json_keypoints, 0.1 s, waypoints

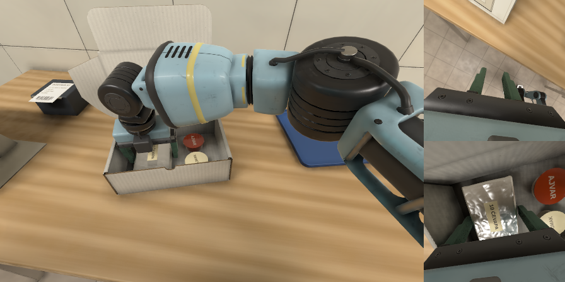R 575 77 823, 15 0 -99, -2 -100 0, 100. L 332 462 948, 35 -2 -94, -1 -100 1, 36. Base. Head -10 45. Camera 227 -14 1201, 70 -12 -71, -17 -98 0
{"right": {"points": [556.9, 77.0, 942.1, 575.7, 136.6, 823.5, 573.3, 17.0, 823.3]}, "left": {"points": [290.1, 464.0, 1060.5, 331.5, 434.1, 948.4, 332.3, 490.0, 947.7]}, "base": [0.0, 0.0, 0.000], "head": [-0.176, 0.785]}

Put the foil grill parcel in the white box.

{"right": {"points": [557.5, 76.4, 942.3, 576.0, 138.2, 823.6, 573.8, 14.3, 823.5]}, "left": {"points": [290.6, 464.6, 1061.1, 331.2, 433.9, 948.9, 332.4, 489.7, 948.0]}, "base": [-0.2, 0.2, 0.000], "head": [-0.185, 0.781]}
